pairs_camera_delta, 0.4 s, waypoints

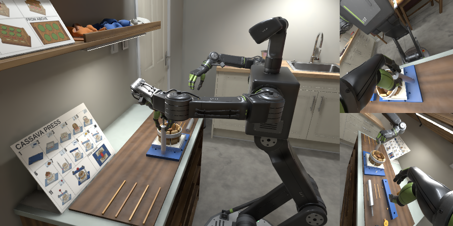R 157 -155 1483, -22 94 24, -75 -1 -66, 40, tips 15 19 124, 23 75 125, 7 75 125, -10 40 66, -21 40 59. L -30 70 1142, 0 91 41, -100 1 -3, 16, tips 15 -30 124, 24 -59 126, 6 -63 125, -10 -43 56, -22 -42 51. Base. Camera 699, 0 -91 -40

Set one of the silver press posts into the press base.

R: position x=-1 y=+0 z=+1 rotation rx=-0.1 ry=+0.0 rz=+0.0 grip=-1 thumb thumb_x=+0 thumb_y=+0 thumb_z=+0 index index_x=+0 index_y=+1 index_z=+0 ring ring_x=+0 ring_y=+0 ring_z=+0 little little_x=+0 little_y=+0 little_z=-1 | L: position x=-1 y=+2 z=+4 rotation rx=-0.6 ry=+16.1 rz=+6.8 grip=+4 thumb thumb_x=+1 thumb_y=+3 thumb_z=+0 index index_x=+0 index_y=-3 index_z=+0 middle middle_x=+0 middle_y=-3 middle_z=+0 ring ring_x=+0 ring_y=+0 ring_z=-1 little little_x=+1 little_y=+1 little_z=+1 | base forward=+0 left=+0 turn_left=+0.0
